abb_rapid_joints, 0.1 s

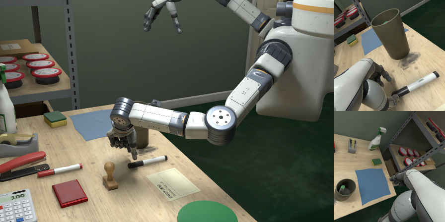R joints 123 6 -79 80 -95 99 -107, 438 63 399, 0 0 -100, 100 0 0, 96, tips 15 -12 123, 21 106 124, 4 106 125, -13 107 122, -28 104 102. L joints 31 55 -20 73 92 -79 -47, 449 319 52, -16 -15 -98, -69 72 1, 20, tips 15 -22 124, 16 -71 125, 6 -43 74, -10 -41 66, -21 -39 59. Torso joints 655. Camera 12 1280 624, 29 -88 -38, -95 -32 2
T_ROB_R: MoveAbsJ [123.3,5.8,-79.5,80.0,-95.5,99.3,-106.6], vmax, fine, tool0;
T_ROB_R: g_MoveTo 96.0;
T_ROB_R: Set_thumb [14.9,-12.0,123.1];
T_ROB_R: Set_index [21.1,105.6,124.2];
T_ROB_R: Set_middle [3.9,106.3,125.3];
T_ROB_R: Set_ring [-12.6,106.7,121.6];
T_ROB_R: Set_little [-28.2,104.3,102.2];
T_ROB_L: MoveAbsJ [31.3,54.8,-20.1,72.7,92.1,-79.4,-46.8], vmax, fine, tool0;
T_ROB_L: g_MoveTo 19.8;
T_ROB_L: Set_thumb [15.3,-22.3,124.2];
T_ROB_L: Set_index [15.6,-70.7,125.1];
T_ROB_L: Set_middle [6.1,-43.5,74.2];
T_ROB_L: Set_ring [-9.7,-40.6,66.2];
T_ROB_L: Set_little [-21.0,-38.9,59.4];
Set_torso [654.6];

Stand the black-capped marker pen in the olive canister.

T_ROB_R: MoveAbsJ [123.3,5.8,-79.5,79.9,-95.5,99.4,-106.6], vmax, fine, tool0;
T_ROB_L: MoveAbsJ [30.6,54.8,-19.8,71.9,92.3,-79.0,-48.1], vmax, fine, tool0;
T_ROB_L: Set_thumb [15.4,-22.1,124.3];
T_ROB_L: Set_index [15.5,-70.8,125.0];
T_ROB_L: Set_middle [6.1,-43.4,73.7];
T_ROB_L: Set_ring [-9.7,-40.6,66.3];
T_ROB_L: Set_little [-21.4,-39.5,59.0];
